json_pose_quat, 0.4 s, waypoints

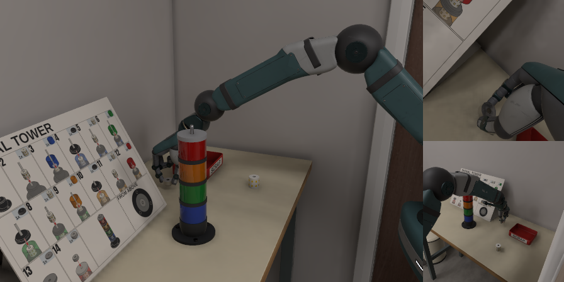R 712 -155 34, 0 0 -100, 97 -25 0, 11, tips 15 29 124, 15 65 126, 6 45 63. Camera 483 840 506, 11 -93 -34, -99 -11 0
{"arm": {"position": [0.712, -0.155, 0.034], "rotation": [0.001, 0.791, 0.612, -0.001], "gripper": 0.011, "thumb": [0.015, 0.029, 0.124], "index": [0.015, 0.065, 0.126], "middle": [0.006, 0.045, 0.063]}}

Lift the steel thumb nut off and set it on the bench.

{"arm": {"position": [0.712, -0.156, 0.020], "rotation": [0.001, 0.792, 0.611, 0.001], "gripper": 0.000, "thumb": [0.016, 0.041, 0.121], "index": [0.016, 0.053, 0.122]}}
